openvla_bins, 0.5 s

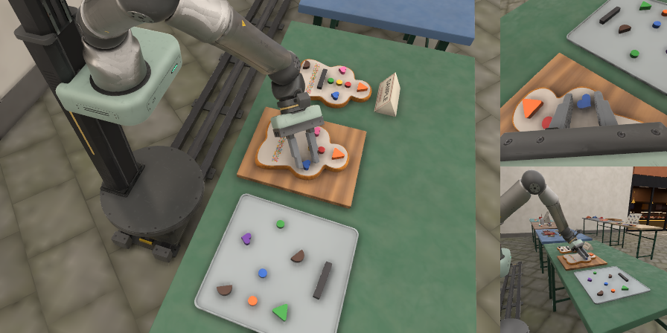R 135 -14 906, 27 95 17, -93 30 -22, 32. Camera 783, 1 -57 -82

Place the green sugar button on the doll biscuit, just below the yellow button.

107 133 90 130 114 110 84
